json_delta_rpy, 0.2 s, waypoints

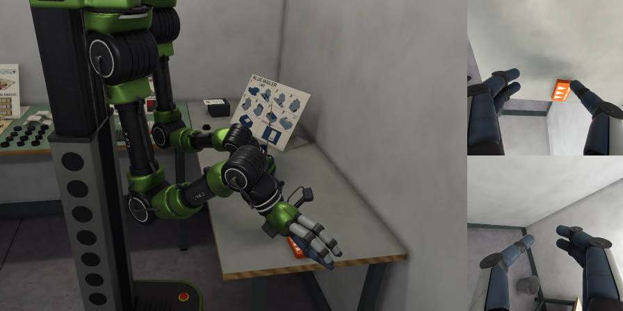R 515 -538 1119, 68 -67 -29, -13 -50 86, 33, tips 0 -26 146, 12 25 147, -12 25 146. L 452 -51 920, 14 -13 -98, 95 28 10, 77, tips 0 47 145, 12 -46 146, -12 -46 147. Base. Camera 310 -1077 1613, 3 89 -46, 100 -2 4

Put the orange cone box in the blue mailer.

{"right": {"position": {"x": 0.2, "y": 0.1, "z": -0.4}, "rotation": {"roll": 0.0, "pitch": 0.1, "yaw": 0.0}, "grip": 0.27, "thumb": {"thumb_x": 0.0, "thumb_y": -0.3, "thumb_z": 0.1}, "index": {"index_x": 0.0, "index_y": 0.4, "index_z": 0.1}, "middle": {"middle_x": 0.0, "middle_y": 0.4, "middle_z": 0.1}}, "left": {"position": {"x": 43.5, "y": -46.5, "z": -24.8}, "rotation": {"roll": 1.5, "pitch": 1.1, "yaw": -3.0}, "thumb": {"thumb_x": 0.0, "thumb_y": -0.1, "thumb_z": 0.0}, "index": {"index_x": 0.0, "index_y": 0.3, "index_z": 0.0}, "middle": {"middle_x": 0.0, "middle_y": 0.4, "middle_z": 0.0}}, "base": {"forward": 0.3, "left": -0.5, "turn_left": -0.1}}
